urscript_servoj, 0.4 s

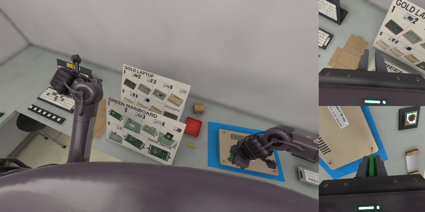R joints 44 80 -88 116 -52 -25 52, 281 -337 120, 0 0 -100, -91 42 0, 17. L joints 4 9 0 122 67 -95 122, 494 330 330, 56 6 -83, 10 -99 0, 14. Torso joints 917. Base. Camera 122 6 813, 52 5 -85, 9 -100 0
servoj([0.7679, 1.3974, -1.5423, 2.0316, -0.9036, -0.4334, 0.9147]) # right
rq_move(216) # right
servoj([0.0701, 0.1615, 0.0040, 2.1355, 1.1727, -1.6608, 2.1299]) # left
rq_move(222) # left
set_torso([0.917])
set_base([0.000, 0.000, 0.0000])

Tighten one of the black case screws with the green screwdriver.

servoj([0.6932, 1.3921, -1.4647, 2.0276, -0.9124, -0.4417, 1.8713]) # right
rq_move(255) # right
servoj([0.0704, 0.1629, 0.0026, 2.1352, 1.1724, -1.6612, 2.1318]) # left
set_base([0.000, 0.000, 0.0001])
